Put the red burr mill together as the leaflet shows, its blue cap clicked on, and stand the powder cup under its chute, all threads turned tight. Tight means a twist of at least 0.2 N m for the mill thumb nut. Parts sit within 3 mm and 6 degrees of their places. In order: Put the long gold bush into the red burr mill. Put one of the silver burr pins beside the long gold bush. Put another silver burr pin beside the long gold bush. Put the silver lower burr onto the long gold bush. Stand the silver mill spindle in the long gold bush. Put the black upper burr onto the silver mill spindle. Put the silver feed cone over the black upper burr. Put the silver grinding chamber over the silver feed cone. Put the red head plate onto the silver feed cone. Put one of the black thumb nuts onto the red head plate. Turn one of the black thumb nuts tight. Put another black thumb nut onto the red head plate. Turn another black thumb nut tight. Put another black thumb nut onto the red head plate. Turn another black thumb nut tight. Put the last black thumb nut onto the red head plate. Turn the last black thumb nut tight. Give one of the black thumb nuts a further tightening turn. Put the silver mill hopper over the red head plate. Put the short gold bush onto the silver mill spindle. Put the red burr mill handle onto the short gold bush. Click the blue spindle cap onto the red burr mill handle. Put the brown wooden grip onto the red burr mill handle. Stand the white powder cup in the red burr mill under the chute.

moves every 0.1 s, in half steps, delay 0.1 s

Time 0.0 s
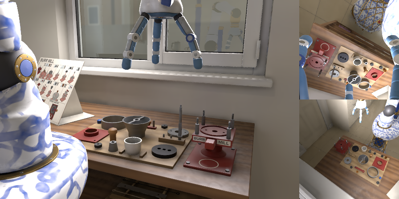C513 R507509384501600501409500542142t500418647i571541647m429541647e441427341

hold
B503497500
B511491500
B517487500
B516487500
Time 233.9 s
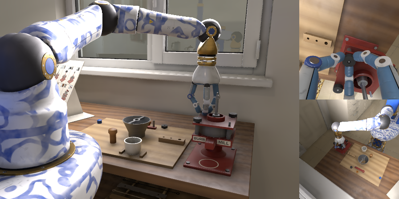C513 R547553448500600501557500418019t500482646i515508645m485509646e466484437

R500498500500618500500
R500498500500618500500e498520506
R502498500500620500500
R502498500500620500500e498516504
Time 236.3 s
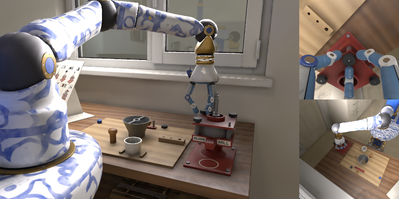C513 R547553448503600494599498511033t500475646i521512646m479512647e466479435

R500498500497380508500
R500498500497382508500e507476485
R500498500499380508500
R500500500499380508500e509474483
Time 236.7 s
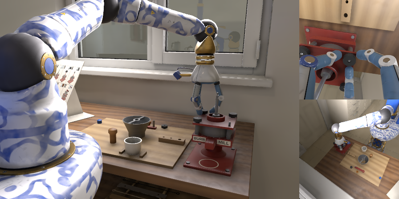C513 R547553448503600494543504590033t500475646i521512646m479512647e468473432

R500500500496382506500
R500500500496380506500
R500498500497382508500e513476481
R500498500497382508500
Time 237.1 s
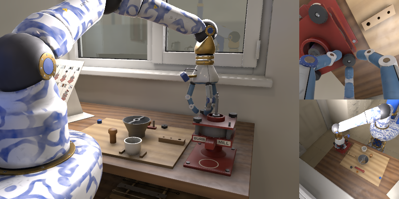C513 R547553448503600494468506594033t500475646i521512646m479512647e471467428

R500500500496380506500e513478481
R500500498500380506500
R500500498505388508500t500502500i498499500m502498500e520474472
R500500500509430507500t500504500i496498500m504497500
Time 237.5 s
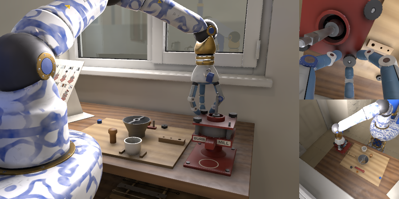C513 R547553448503600496406504534033t500475646i521512646m479512647e475462423

R500500500508476503500m504497500
R500500500506496502500t500504501i496498501m505498500
Rt500504501i496498501
Rt500502499i497498499m504498498
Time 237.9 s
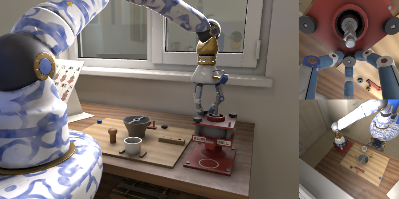C513 R547553448501600501401501513023t500481647i517510647m483510647e476460421

Rt500508496i489493494m512493494
R500502500500508500500t500514492i482489488m519489488
R500500498500546500500t500518490i477487484m524486484
R502500498500584500500t500519490i475487484m525485483e487516517
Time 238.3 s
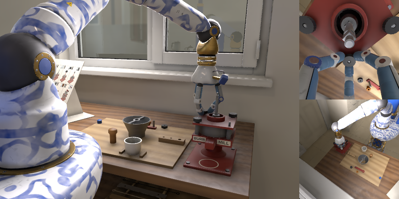C513 R547553448501600501404501527018t500483645i515508645m485509646e476461421

R500500500500602500500m525485483
R500498500500606500500i476487484
R500498498500608500500e486522523
R500498498500606502500
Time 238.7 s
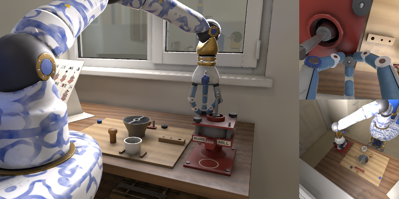C513 R547554448501600501442500582018t500483645i515508645m486508646e472465426

R500498500500604500500
R500500500500606500500e489522519
R500498500500606500500
R500500500500604502500e491524517
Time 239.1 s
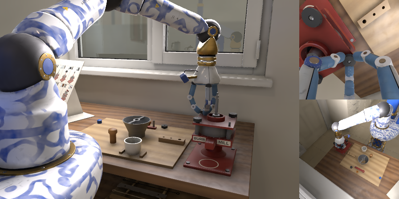C513 R547554448501600501517499599018t500483645i516508645m486509645e470469429

R500500498500606502500
R500500500500604500500e491524515
R500500500500606500500
R500500500500608500500e493524515
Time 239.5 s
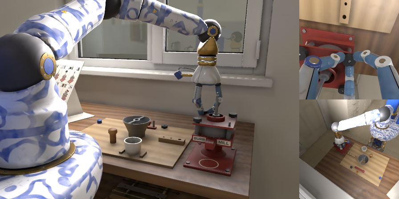C513 R547554448501600500582499557018t500483645i516508645m486509645e468474433

R500500500500606500500
R500500500500604500500t500519490i475488484m523484483e493524513
R500500500502604500500
R500500500500602500500
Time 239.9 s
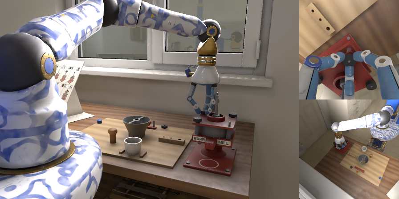C513 R547554448501600500596499472018t500483645i516508645m486509645e467479435

R500500500500578500500e496514506
R500500500500550500500
R500500500502538500500
R502500500502536500500i474490484m522482483
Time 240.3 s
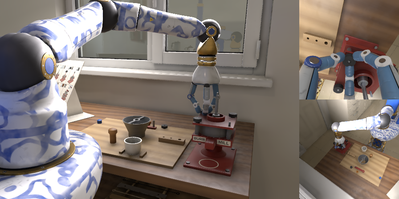C513 R547554448500600500577500436018t500483645i516507645m487509645e466481436

R502500500500536500500
R502500502500532500500e498512504
R502500502500524500500
R502500500500518500500i473491484
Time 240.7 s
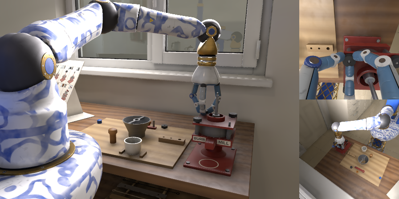C513 R547554448500600501559500419018t500482645i516507645m487510645e466483437

R502500500500514500500
R502500500500512500500i473492484m521480483
R502500500500512500500
R500500500500512500500i472493484m520478483
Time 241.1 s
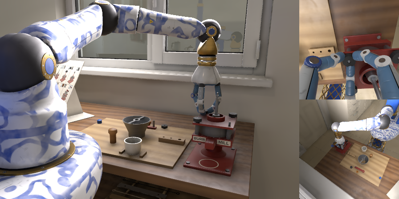C513 R547554448500600500550500414018t500482646i516506645m487511645e466483437

R500500500500512500500
R500500500500512500500
R500500500500512500500t501519489i472494484m519477483
R500500500500512500500
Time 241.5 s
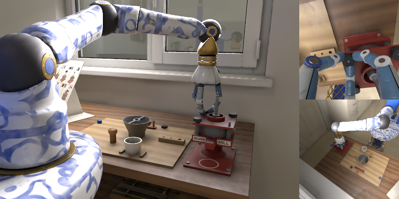C513 R547554448500600500543500410018t500482646i515508645m487511645e466483437

R500500500500512500500t501520489i476491485m519476483
R500500502500514498500
R500500502500524498500
R500500500500530500500e498510504
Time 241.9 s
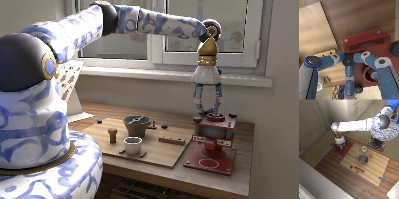C513 R547554448501600500534500406018t500482645i513510645m485507645e466484437

R500500502500526500500i476489485m521481483
R500500502500518500500
R500500502502514500500
R500500502500512500500
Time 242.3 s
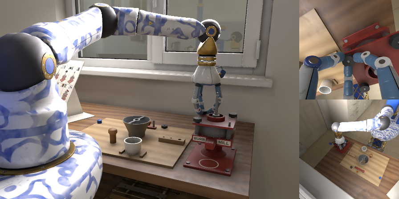C513 R547554448500600500518500402018t500482645i514509645m485507645e466485438

R500500502500512500500
R500500502500512500500
R500500502500514500500
R500500502500514500500
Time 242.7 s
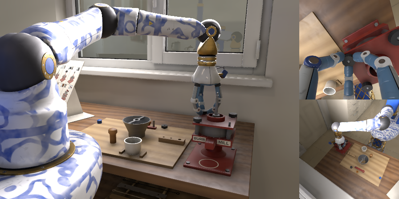C513 R547554448500600500510500400018t500482645i514508645m486508645e466485438

R502500502500512500500
R500500500500500500500
hold
hold
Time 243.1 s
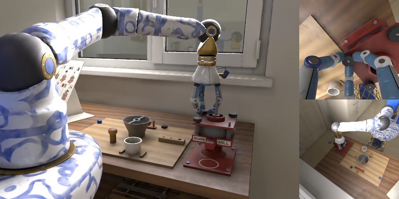C513 R547554448500600500506500400018t500482645i515508645m486508645e466485438

hold
hold
R500500500500504500500
R500500502500516500500
R500500502500530500500
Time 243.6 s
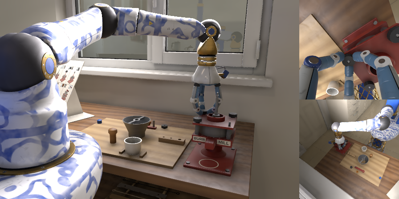C513 R547554448500600500502500400018t500482645i515508645m486508645e466485438

R500498502500536500500i475491485m520479483
R502498502500536500500
R502498502500536500500e500508502
R500498502500536500500
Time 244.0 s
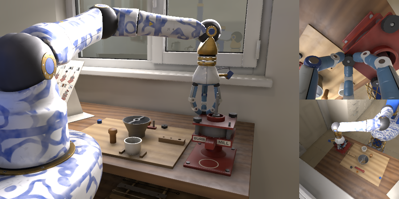C513 R547554448500600500477500403018t500482645i514509645m485507645e466486438

R500498502500536500500i477489485
R500498502500536500500
R502498502500538500500e496510502
R502498502500536500500
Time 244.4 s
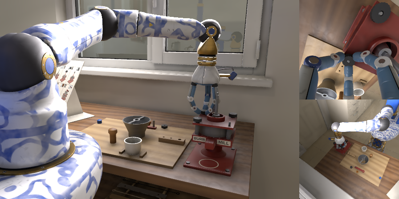C513 R546554448500600500452500412018t500482645i515508645m485507645e466488438

R502498502500536500500
R502498502500538498500
R502498502500536498500
R502498502500536500500
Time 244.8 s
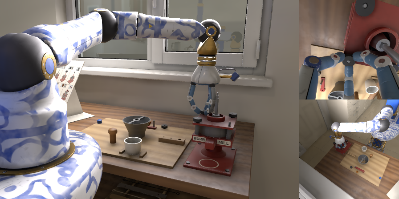C513 R546554448500600500431500427018t500482645i516507645m486508645e465488439

R502498502500536500500e502508502
R502498500500536500500
R502498500500538500500
R504498500500536500500i473492484m518477483
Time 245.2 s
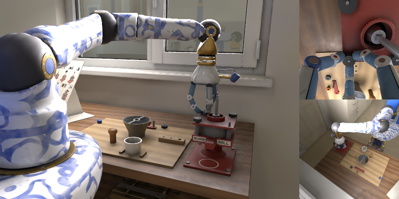C513 R546554448500600500415500448018t500482645i517506645m487509645e466490439

R504498500500528498500
R502498500500520498500
R500500500500494500500i472494485m518475483
R500500500500488502500
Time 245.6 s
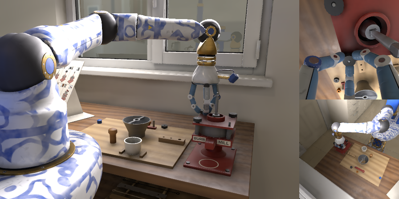C513 R547554448500600500410500456018t500483645i517506645m483502645e466489439

Rt501519489i471494484m522487485
Rt501517490i472489482m515507496
Rt501517491i476488484m520507493
Rt500510495i485492491m511501495
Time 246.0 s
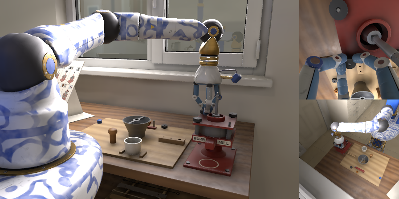C513 R548553448500600500411500454013t500487643i512509645m491488638e467489439

R490498505t500501500i497499499m502500500
R488496505t500499500i500501500m499500500
Rt500499500i500501500m498501500
R492498505498500500500t500499499i499502499m498502500
R494500504496498496500t500500499i499502499m498502500
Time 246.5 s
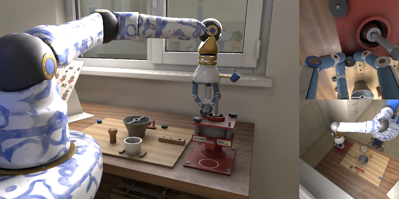C513 R547553448500600500411500454020t500482645i516510646m489487638e466489439

R496500504494482496500t500496499i503502499m491508503
R498500502492444499500t500494500i504502499m491515506e494504502
R500500500492414501500t500492501i505501500m490515507
R500500500494404502500t500496502m494513506
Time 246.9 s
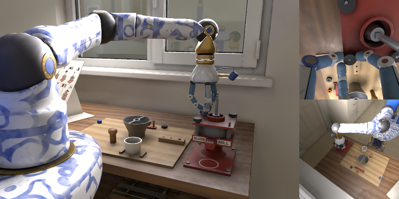C513 R546553449502600495427498432027t500477645i519513645m482498642e464489439

R498498500496400506500t500499501i502500501m498511503e502486496
R500498498501400508500t500501501m500508502
R500500498506416506500t500503501i497498501m505503501
R502500498508452503500t500504500
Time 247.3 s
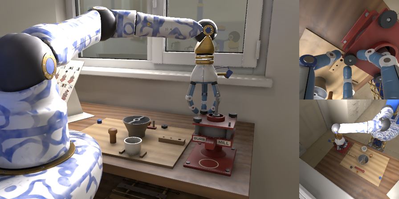C513 R546553449502600497498497400033t500475647i522513647m479511647e465484438

R500500500508486503500t500505500i496497500m505498500
Rt500505500i495497500m504498500
R500500500t500505500
Rt500503498i495497497m506497497
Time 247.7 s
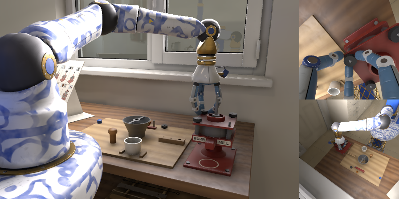C513 R546553449501600501505501400023t500481647i518510647m483509647e466483437

Rt500507496i488493493m512493493
R500500500500506500500t500509495i484491491m516491491
R500500500500518500500t500515492i478488486m523488485e500510504
R500500500500530500500t500517491i474486483m526487483
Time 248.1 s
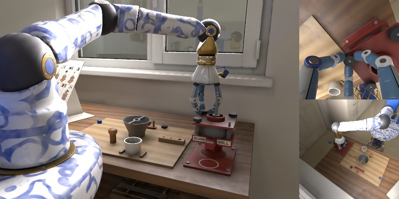C513 R546553448500600501501501400019t500483645i517508646m485508646e466484437

R502498500500534500500
R502498498500534500500i473489483m525485483
R502500498500534500500t500516491i472490483m524484483
R502498498500534500500i472492484
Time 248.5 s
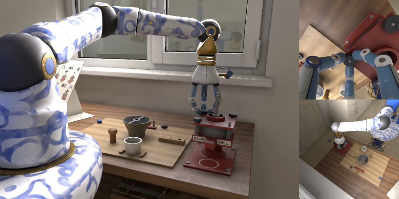C513 R546554448500600500476501403018t500484645i518505645m486510646e466485438

R502498498500534500500i471494484m523482483e502512504
R500498498500534500500
R500498498500534500500i471496484m522480483
R500498498500534500500m520479483
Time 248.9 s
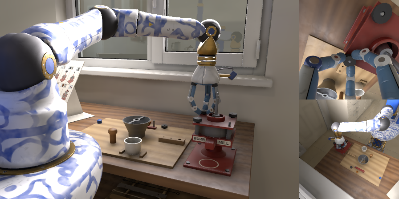C513 R546554448500600501453501412018t500484645i518504645m488512645e466486438

R500498498500536500500i470497484m519477483
R500498498500532500500
R500498500500522500500i471500484m518474482
R498498500500514500500i472502486m518473482
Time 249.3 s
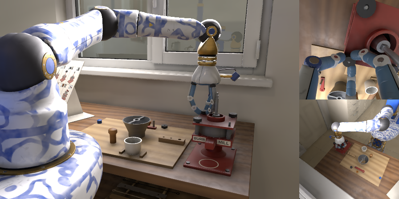C513 R547554448500600501433501426017t500484645i516502644m488513646e466487438

R498498500500512500500
R498498502500512500500t501517490i472503486m518471481
R498498502500512500500
R498498502500512500500t501518490i472505486m517469481
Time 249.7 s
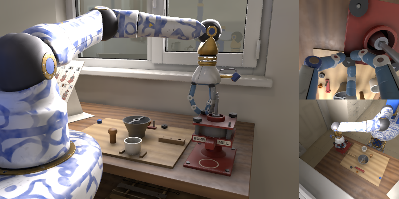C513 R547554448500600501427501432017t500483645i515502644m488514646e466487438

R500500500500500500500
Rt501518490i472506486m516468480
Rt501518490i472507487m516467480
hold
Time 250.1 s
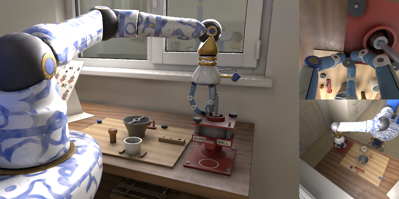C513 R547554448500600501427501431017t500483645i515504644m487513646e466487438

hold
Rt501517491i474505488m518470481
Rt500508496i487502495m509484493
Rt500499500i500499500m501500500
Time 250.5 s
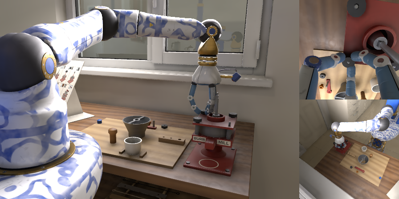C513 R547554448500600501427501431018t500483645i514504644m487513646e466487438

Ri501500500m499500500
Rt500499500i501502500m498500500
Rt500499500
Rt500501500i498501500m500498500
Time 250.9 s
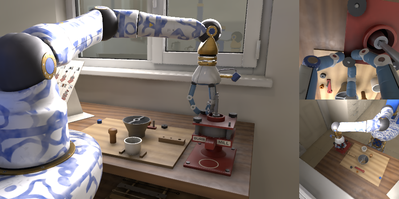C513 R547554448500600501427501432023t500481645i518504645m485515646e466487438

R498488502t500497500i501503500m497500500
R494470504500498500500m496501500
R483466519500482500500i501503499
R471478538500456500500i502503500m497501500
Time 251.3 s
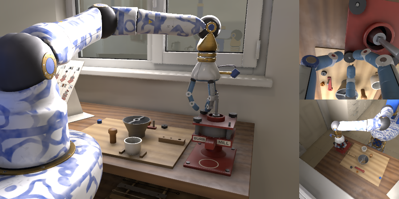C513 R545549450500600501431501428027t500478645i518507645m482515646e464484438

R467494545500432500500t500498501i503504501m497499500e474494504
R467506543500416500500t500497501i503504501m497498500e476498504
R471514538500408500500i502503501e480496502
R473514536500406500500t500498501i501502501e484494501
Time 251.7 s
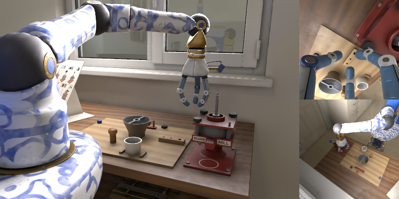C513 R538550459500600500482500402033t500476646i521511646m479514646e459483438

R473516534500406500500i501502501m499499500e486494501
R473518534500406500500e486496501
R474518532500406500500e488496501
R475520534502406500500e490496501
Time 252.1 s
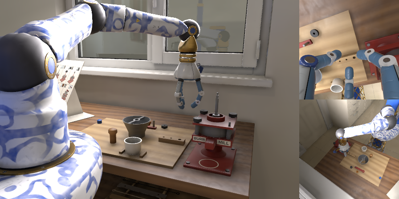C513 R533553467501600500551500414035t500475647i522513646m478513646e456482439

R475520534502406500500e492498501
R475520534500406500500e492500501
R474520532500408500500e494498500
R474524532500406500500e496498500
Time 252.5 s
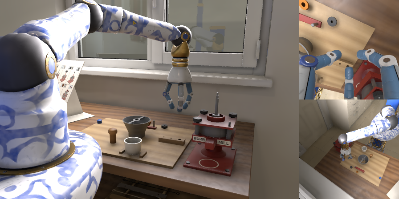C513 R527558474501600500594499467035t500475647i522513646m478513646e455482439

R474524532500406500500e496500500
R476522530500406500500e498504502
R475526534502408502500e498506502
R471532538500410502500e500510502
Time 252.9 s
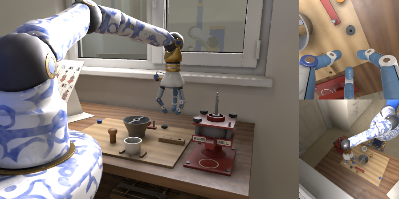C513 R522563481501600500593499536035t500475647i522513646m478513646e454483439

R471534538500430500500e498514504
R474532532502458500500e494520506
R483524519502482500500e496516506
R495510508
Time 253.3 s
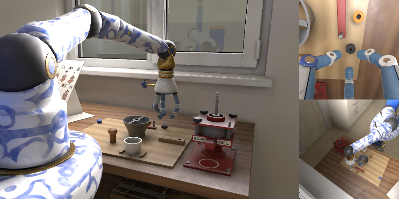C513 R516570488501600501574499567035t500475647i522513646m478513646e453486440

hold
hold
R500514500
R500530500
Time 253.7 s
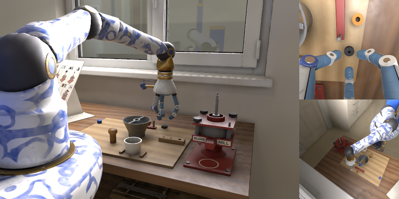C513 R516571488501600501574499567035t500475647i522513646m478513646e454487440

R502538498
R502536498
R500528500
R498520500
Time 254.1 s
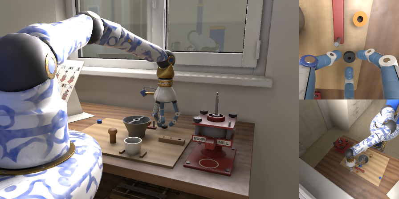C513 R516579488501600501575499567035t500475647i522513646m478513646e455491441

R500510500
hold
hold
Rt500503500i498499500m502499500
Rt500509500i493496500m507496500
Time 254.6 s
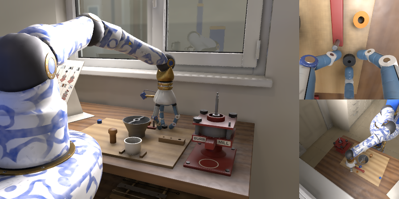C513 R517580488501600501575499567034t500475647i522513647m478513646e455491441

Rt500512500i490494500m510494500
Rt500508500i490494500m510494500
Rt500504498i494497497m506497497
Rt500510493i486492490m514492490
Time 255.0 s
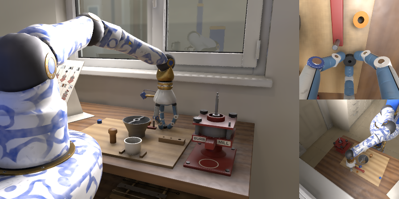C513 R517580488501600501575499567021t500483648i517509648m484509648e455491441

Rt500516490i479489485m520489485
Rt500517491m520488487
hold
hold
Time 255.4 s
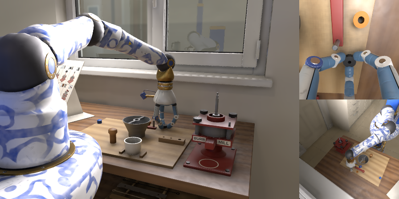C513 R517580488501600501575499567018t500484646i516508646m485509645e455491441

R497482492
R494460480500498500500i479489487
R493444460500488500500e473450488
R491436441498476500500e468436480
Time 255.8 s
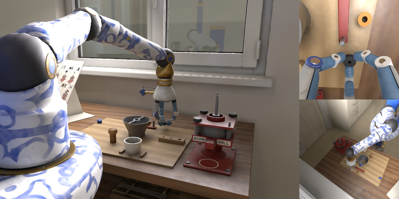C513 R516573484501600501572498569018t500484646i516508646m485509645e451484440

R492434424498460500500e472424472
R495434416498444500500e481416463
R503436413498434500500e493420458
R511438413498428502500e502424454
